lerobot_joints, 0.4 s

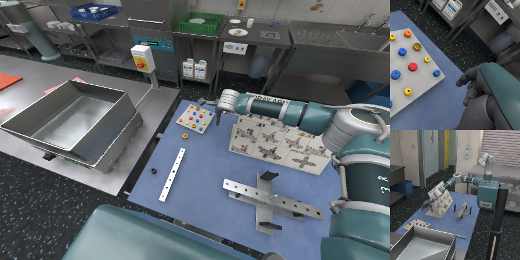R joints 88 21 -106 90 -131 58 -105, 612 49 129, 1 1 -100, 98 21 1, 61, tips 15 -7 124, 15 95 125, 6 43 74, -10 40 66, -22 39 59. Torso joints 794. Base. Head 18 54. Camera 124 19 646, 56 18 -81, 30 -95 0
{"j1.pos": 87.7, "j2.pos": 20.8, "j3.pos": -105.7, "j4.pos": 90.3, "j5.pos": -130.5, "j6.pos": 57.7, "j7.pos": -105.4, "grip.pos": 64, "thumb_x.pos": 14.8, "thumb_y.pos": -6.9, "thumb_z.pos": 124.2, "index_x.pos": 14.8, "index_y.pos": 95.4, "index_z.pos": 125.2, "middle_x.pos": 5.9, "middle_y.pos": 43.5, "middle_z.pos": 74.3, "ring_x.pos": -9.8, "ring_y.pos": 40.3, "ring_z.pos": 65.8, "little_x.pos": -21.7, "little_y.pos": 39.0, "little_z.pos": 59.4, "t1.pos": 793.7, "forward.pos": 0.0, "left.pos": 0.0, "turn_left.pos": 0.0, "pan.pos": 17.5, "tilt.pos": 53.7}

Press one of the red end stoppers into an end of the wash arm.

{"j1.pos": 82.4, "j2.pos": 7.8, "j3.pos": -106.1, "j4.pos": 71.0, "j5.pos": -129.5, "j6.pos": 51.6, "j7.pos": -110.9, "grip.pos": 34, "thumb_x.pos": 14.9, "thumb_y.pos": 13.1, "thumb_z.pos": 124.5, "index_x.pos": 15.1, "index_y.pos": 73.1, "index_z.pos": 125.1, "middle_x.pos": 5.9, "middle_y.pos": 43.5, "middle_z.pos": 74.2, "ring_x.pos": -9.8, "ring_y.pos": 40.3, "ring_z.pos": 65.9, "little_x.pos": -21.0, "little_y.pos": 39.7, "little_z.pos": 58.5, "t1.pos": 793.7, "forward.pos": 0.0, "left.pos": 0.0, "turn_left.pos": 0.0, "pan.pos": 17.5, "tilt.pos": 53.7}
